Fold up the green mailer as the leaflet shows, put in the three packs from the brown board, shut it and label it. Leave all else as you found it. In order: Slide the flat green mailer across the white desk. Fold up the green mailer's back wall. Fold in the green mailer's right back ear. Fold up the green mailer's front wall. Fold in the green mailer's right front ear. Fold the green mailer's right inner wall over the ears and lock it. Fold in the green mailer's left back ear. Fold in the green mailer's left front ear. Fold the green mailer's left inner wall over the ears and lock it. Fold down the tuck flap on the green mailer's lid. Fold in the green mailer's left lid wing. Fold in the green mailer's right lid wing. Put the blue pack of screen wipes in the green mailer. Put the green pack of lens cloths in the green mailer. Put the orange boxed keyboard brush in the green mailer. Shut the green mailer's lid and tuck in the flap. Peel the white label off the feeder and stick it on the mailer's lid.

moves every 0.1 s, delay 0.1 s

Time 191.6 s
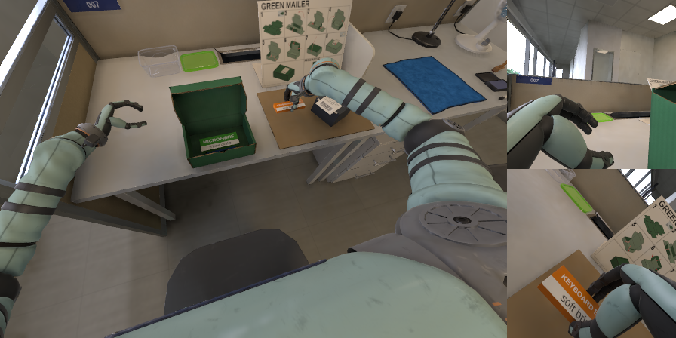C563 R540613375500600501467499594034t513514604i517561605m503561605e602568303 L419599342572550548532537413036t512485604i517436605m503437605e388593228 E484553

R475488436
R468490442499502500500
R459492450
R449494463
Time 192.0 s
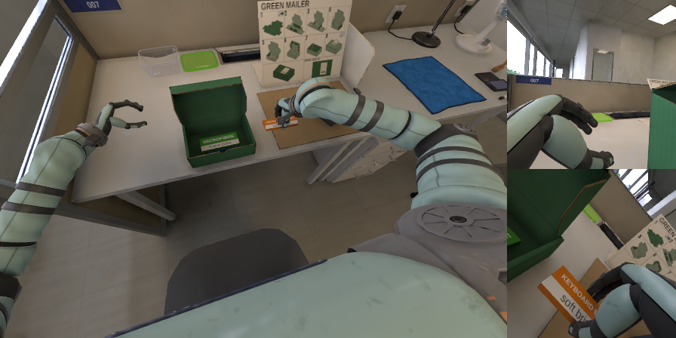C563 R527609349500600501470499595034t513514604i517561605m503561605e606568300 L419599342572550548532537413036t512485604i517436605m503437605e388593228 E484553

R441497474
R438498479e443514525
R438499482499500501500t500517497i500489498
R441501489
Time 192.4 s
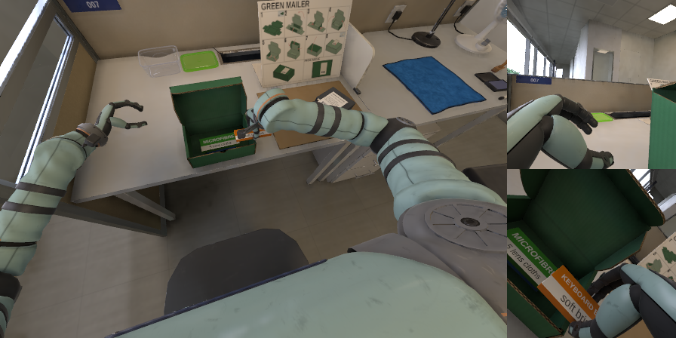C563 R502608338500600500470500595034t513514604i517561605m503561605e587575310 L419599342572550548532537413036t512485604i517436605m503437605e388593228 E484553

R445505497
R454510508
R464516516
R480525514
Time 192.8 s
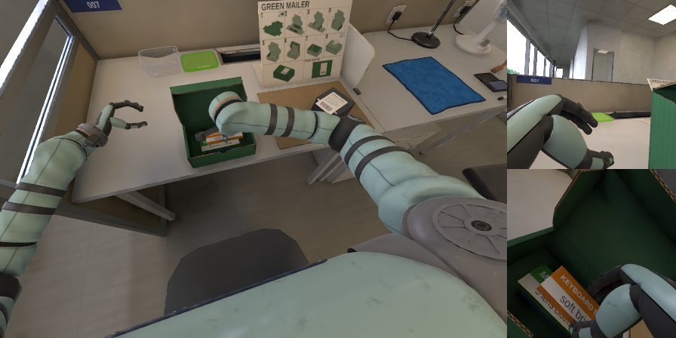C563 R479612339500600499470501595035t513513604i517560605m503561605e563578314 L419600342572550548532537413036t512485604i517436605m503437605e389593228 E484553

R493530507
R500525502
R502517500
R502508500
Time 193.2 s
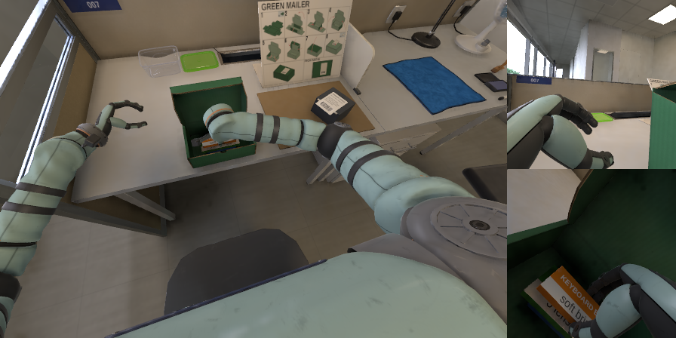C563 R475624342500600500470500595035t513513604i517560605m503561605e557583312 L419599342572550548532537413036t512485604i517436605m503437605e388593228 E484553

hold
hold
Rt500509499i500495499m500496499 L504485500494500499500
Rt501500500i500499500m500499500 L507469499488501498500e480470511
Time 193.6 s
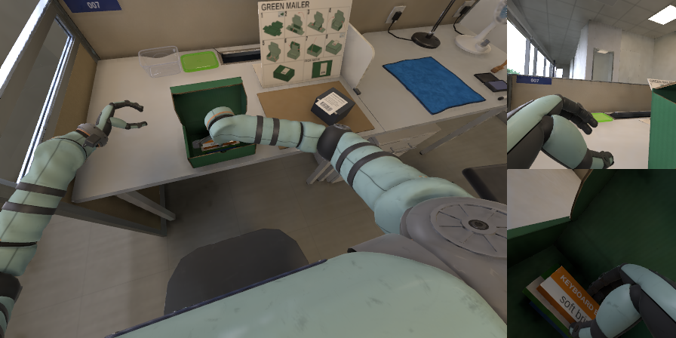C563 R475625342500600500470500595035t513513604i517560605m503560605e557583311 L419599342573550547532535412036t512485604i517436605m503437605e389593228 E484553

Rt500499500i500501500m500501500 L509455498483501498500e479460516
Rt500499500i500502500m500502500 L513447500479501497500
Rt500499500i500503500m500503500 L524450505476501497500
R503498499t500498500i500503500m500503500 L536460510476502497500
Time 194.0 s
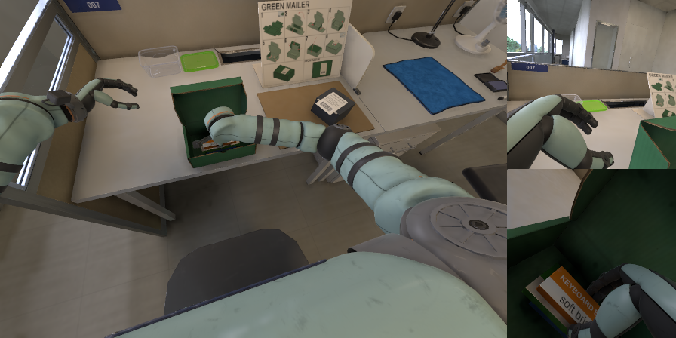C563 R475625342500600500470500595039t513511604i517562605m503562605e558584311 L424580342576557531532509406036t512485604i517436605m503437605e380576235 E484553

R503486498t500493500i500510500m500510500 L546471515478502497500
R506472495t500495500e504488507 L551480518480501497500
R518465486t500499500i500506500m500506500 L553483519481501497500
R533466480501499500500 L551485518483501498500
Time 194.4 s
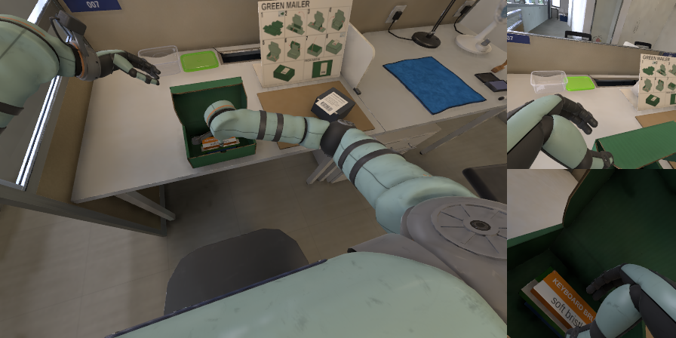C563 R479616339499600500470500595053t513506604i517571605m503571605e561580313 L447568350580560507529472408036t513485604i517436605m503437605e388558260 E484553

R550475488503497500500 L544494518488501499500
R562484501504495501500 L535504518493500499500
R566490512505494502500 L525510516497500500500
R566493517506494502500 L516511512
